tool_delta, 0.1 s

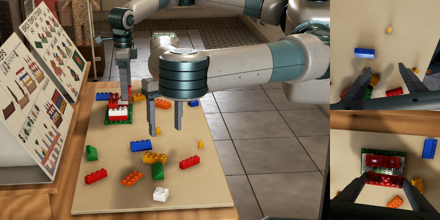R -148 613 1538, 1 100 0, 1 0 100, 94. L -11 626 1261, -1 100 1, 89 0 46, 75. Base. Camera 711, -1 41 91, 100 2 0

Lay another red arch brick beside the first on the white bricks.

R511488496500502494485 L417512512500499487500 B500500500
